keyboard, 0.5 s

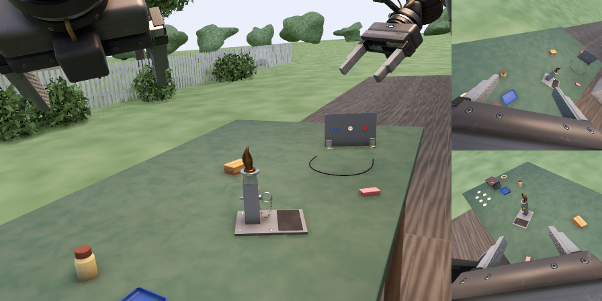R 282 81 795, -72 63 -28, -44 -12 89, 87. L -131 31 385, -14 59 79, 96 -11 25, 110. Camera 361, -2 28 96, 100 8 0

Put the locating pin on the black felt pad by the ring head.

R> a63 f63 s57 k2 e13 l4 x23
